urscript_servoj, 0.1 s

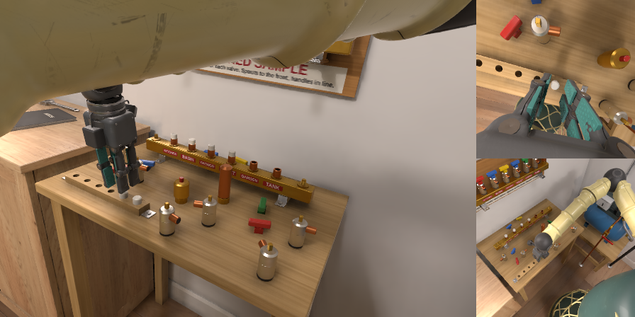R joints 101 13 73 121 85 72 -88, 514 153 826, 11 3 -99, 28 -96 0, 28. Torso joints 560. Camera 283 -379 1131, 68 61 -40, 70 -71 9
servoj([1.7714, 0.2278, 1.2788, 2.1096, 1.4921, 1.2633, -1.5402])
rq_move(192)
set_torso([0.560])

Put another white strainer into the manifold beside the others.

servoj([1.7641, 0.2255, 1.2696, 2.1070, 1.4814, 1.2568, -1.5383])
